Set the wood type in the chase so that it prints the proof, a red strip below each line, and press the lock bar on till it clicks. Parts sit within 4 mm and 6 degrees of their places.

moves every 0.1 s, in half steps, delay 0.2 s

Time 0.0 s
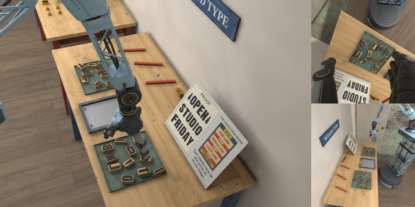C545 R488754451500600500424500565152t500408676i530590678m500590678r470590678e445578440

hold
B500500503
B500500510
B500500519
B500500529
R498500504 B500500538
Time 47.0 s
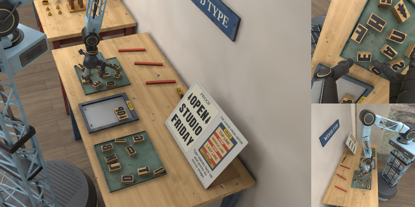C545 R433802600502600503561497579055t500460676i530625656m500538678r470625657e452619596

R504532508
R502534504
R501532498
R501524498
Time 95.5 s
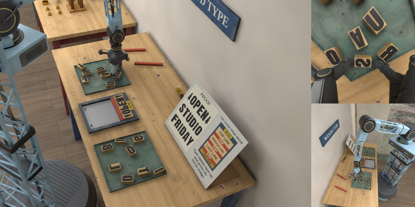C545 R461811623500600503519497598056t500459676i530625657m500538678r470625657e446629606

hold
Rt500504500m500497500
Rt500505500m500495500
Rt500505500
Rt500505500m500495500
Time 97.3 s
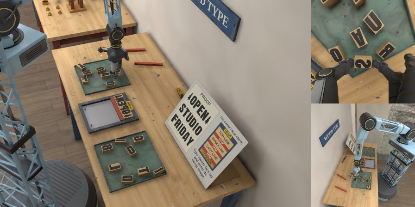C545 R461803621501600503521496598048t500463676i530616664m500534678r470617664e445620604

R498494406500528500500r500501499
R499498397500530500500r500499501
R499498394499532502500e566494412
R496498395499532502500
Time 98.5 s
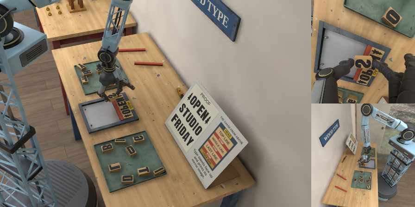C545 R460798554503600502580497560048t500463676i530616664m500534678r470615665e478616541

R496498405500528500500
R498500416500526500500
R497506440500518500500
R498514469498510499500
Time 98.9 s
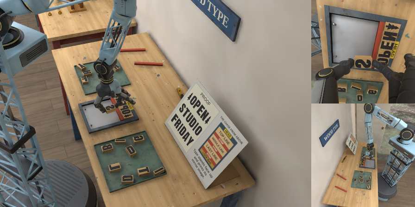C545 R459798537503600501589497545048t500463676i530616664m500534678r470615665e481617517

R500518490
R501516498
R500512500
R500508500e503512492
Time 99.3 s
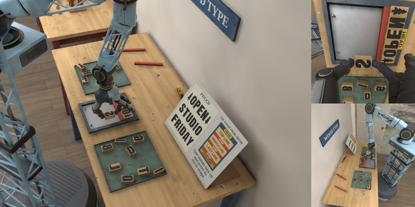C545 R459801532504600501591496541048t500463676i530616664m500534678r470615665e482621512

R500506500e503508490
Re501504496
hold
hold
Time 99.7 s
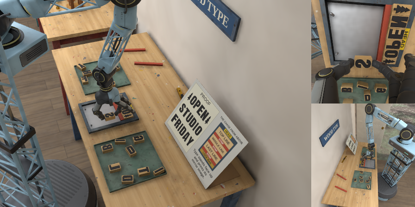C545 R459803532504600501591496541048t500463676i530616664m500534678r470615665e483623511

hold
R500500500
hold
R500506500502500501500
R501516498505500504500
R502526497
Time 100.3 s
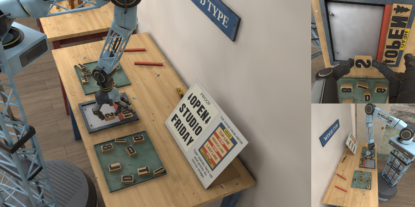C545 R459803532504600501591496541048t500463676i530616664m500534678r470615665e483623510

R501532496
R500530497
R501518498
R501508496
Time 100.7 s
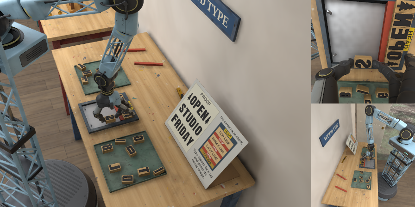C545 R460809532502600503591497541048t500463676i530616664m500534678r470615665e484630508

hold
hold
R500500500
hold
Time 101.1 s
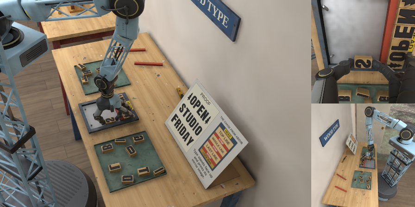C545 R460810531502600503591497541048t500463676i530616664m500534678r470615665e485631507

hold
R500500500t500502500m500497500
R500502500t500501500m500499500
Rt500499500m500501500
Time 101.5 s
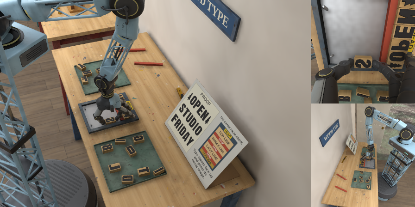C545 R460811531502600503591497541048t500463676i530616664m500534678r470615665e485631507

R500496500
R500478500t500499500m500501500
R502462497t500498500m500501500
R512452481500502500500t500497500m500502500r500501500
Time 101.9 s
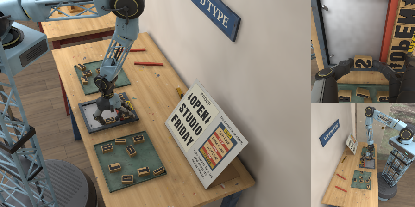C545 R460810531502600503591497541050t500462676i530616664m500536678r470615665e484629507

R524454461i500505497m500503500r500505496
R538470436500502500500i500507495m500502500r500506495
R549488417500504500500i500506495
R555496409i500504497
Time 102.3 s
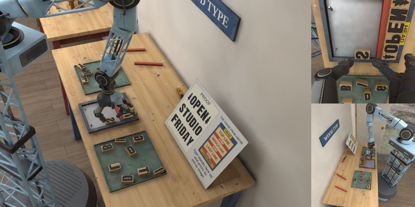C545 R464800525503600503592497540054t500460676i530619662m500538678r470617664e480618503

R558498406500504500500i500502498r500505496
R559496407r500505496
R558496408498504499500r500505496
R556496407498504499500
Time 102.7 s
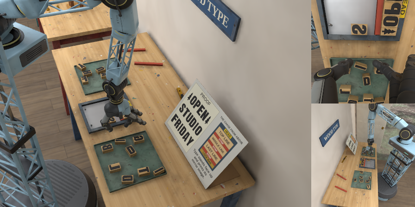C545 R476800506503600503593497537055t500460676i530623658m500538678r470621660e477615491

R556498407498504499500
R556496407
R556496407500504500500
R556496407498504499500
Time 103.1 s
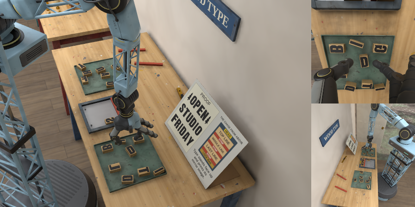C545 R488799486503600502594497535055t500460676i530624657m500538678r470624657e475615482

R554496411498504499500
R550498423e497512478
R542500434498502499500
R525508459498502499500
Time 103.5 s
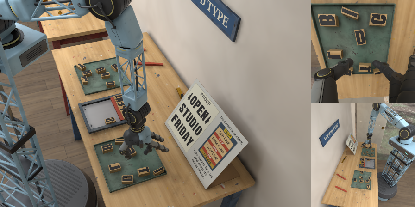C545 R500798466503600502594497533055t500460676i530624657m500538678r470625657e473617475

R512516481
R502518494
R501512498
hold
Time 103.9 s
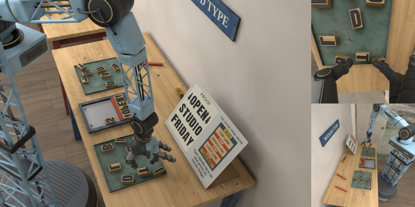C545 R505800458503600501595497532055t500460676i530624657m500538678r470625657e474621473

R499502502
hold
hold
R500500500
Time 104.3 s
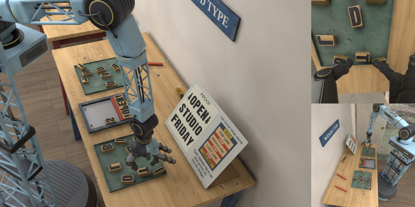C545 R505801458503600501595497532055t500460676i530624657m500538678r470625657e474622473

hold
R500502500
R501512498
R501524498500502500500
R500530500
R500532500
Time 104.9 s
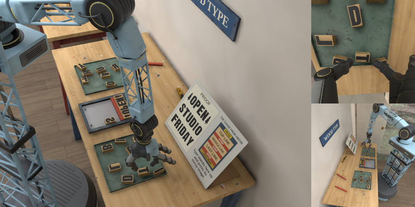C545 R505804458503600501595497531055t500460676i530624657m500538678r470625657e474624472

R500528500
R500522500
hold
hold
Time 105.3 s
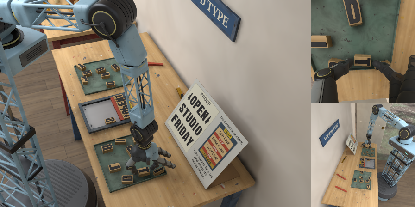C545 R505811458503600501595497531055t500460676i530624657m500538678r470625657e476630471

hold
R499500502t500503500m500497500
Rt500505500m500495500
hold
Rt500505500m500495500
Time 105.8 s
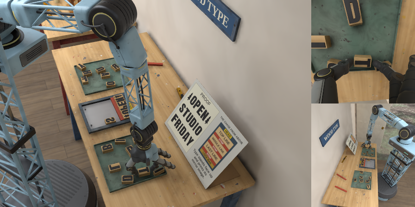C545 R505811458503600501595497531053t500461676i530624657m500537678r470625657e476630471

Rt500501500i500499501m500497500r500499501
Ri500496503m500497499r500496503
Ri500495504r500495504
Ri500494505r500495504
Ri500496504r500495504
hold
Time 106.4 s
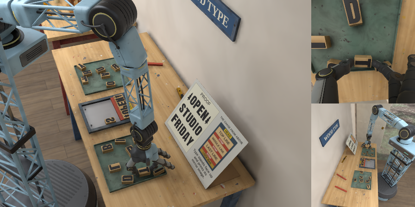C545 R505811458503600501595497531048t500463676i530620661m500534678r470620661e476630471

hold
R498490499t500502499i500501499m500497499r500497502
R498478499t500503499i500501499m500496499r500496503
R499458502i500500499r500496503
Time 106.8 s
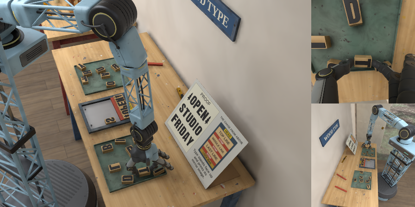C545 R505810458503600501595497531048t500463676i530617663m500534678r470616664e476629471

R494442511
R481448536
R464470563500498500500i500503497r500498501
R450488585500496500500
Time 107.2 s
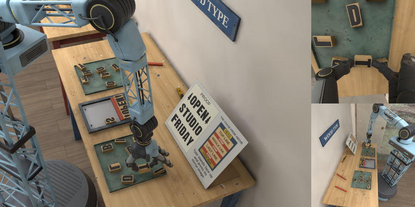C545 R503800461504600501595496531047t500463676i530613667m500534678r470612667e473619474

R444494593
R440496597500496503500
R442498599500496503500
R442500599
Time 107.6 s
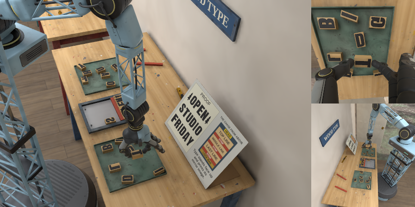C545 R494798478504600501594496533047t500463676i530611668m500534678r470610668e474614482

R441498596500496500500
R440498598
R440498598500496503500e512502551
R442498599500496503500e512504554
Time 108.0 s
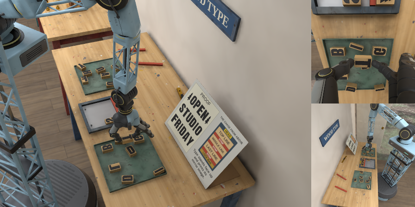C545 R481798499504600501593496536047t500463676i530611668m500534678r470610668e477613493

R443498597502496501500e512508561
R442498599500496500500e512510564
R441498596500496500500e511512566
R447498585500496500500e510512564
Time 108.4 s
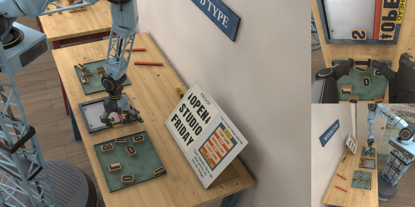C545 R468798520503600501593497538047t500463676i530611668m500534678r470610668e480615506

R456500572e507512555
R473508547502498501500
R488518523
R495520506
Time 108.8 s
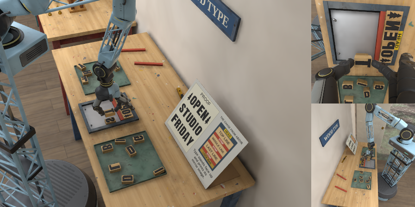C545 R457798538503600501592497540047t500463676i530611668m500534678r470610668e481618517

R500516500
R500510500
R498506499
hold
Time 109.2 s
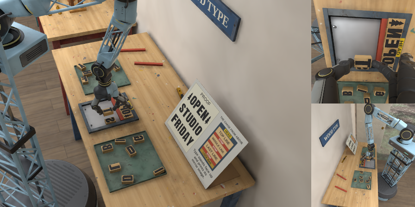C545 R457801539502600502591497540047t500463676i530611668m500534678r470610668e483622517

R500502500
hold
R500500500
hold
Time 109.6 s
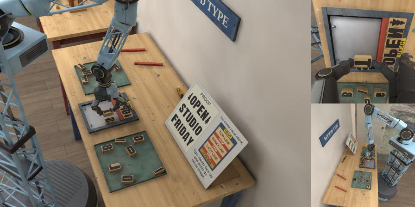C545 R457802539502600502591497540047t500463676i530611668m500534678r470610668e483623517

R500500500498500499500
R500500500
hold
R500500500
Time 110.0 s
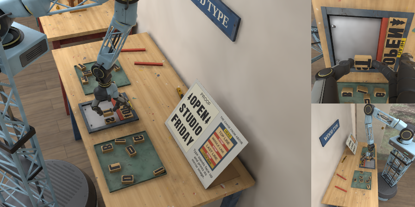C545 R457802539503600501591497540047t500463676i530611668m500534678r470610668e483623518

R500510500502500501500
R500520500
R500528500502498501500
R501532498
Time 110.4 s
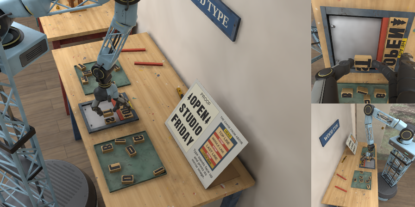C545 R457804539502600502591497540047t500463676i530611668m500534678r470610668e484625517

R500524497
R502512497
R502504497
R501502496
